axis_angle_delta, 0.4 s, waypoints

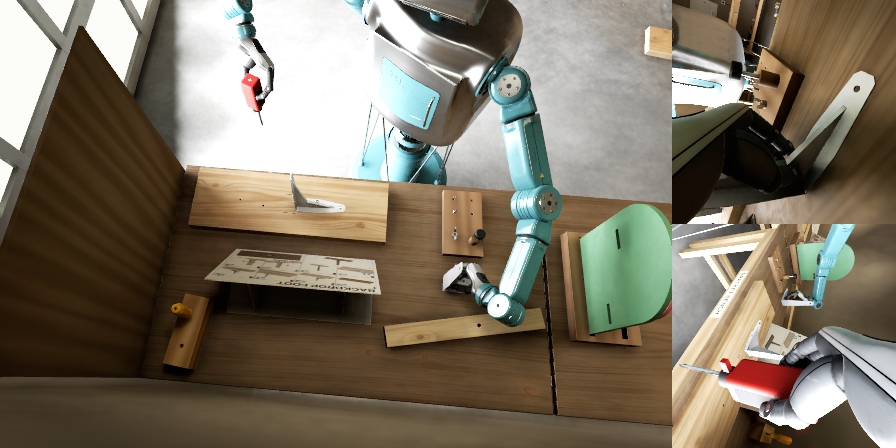R 450 -311 261, 68 14 -72, -18 98 1, 36, tips 16 19 124, 22 70 125, 5 71 125. L 451 443 27, 28 -39 -88, 82 58 0, 6, tips 15 -33 125, 23 -53 126, 4 -55 125. Base. Camera 886 344 1294, -26 -21 -94, -64 77 1

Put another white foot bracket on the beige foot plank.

right position: 0.0 0.0 0.1; gripper: 2.1; thumb: 0.3 3.4 -1.1; index: -0.1 -2.2 -0.7; middle: 0.0 -1.0 -0.4
left position: 0.1 -0.1 4.3; rotation: 0.37 -0.01 0.93 0.2; gripper: 0.0; thumb: 0.2 -2.3 -0.9; index: -0.3 1.6 -0.7; middle: 0.0 0.6 -0.3
base: 0.0 0.0 0.0
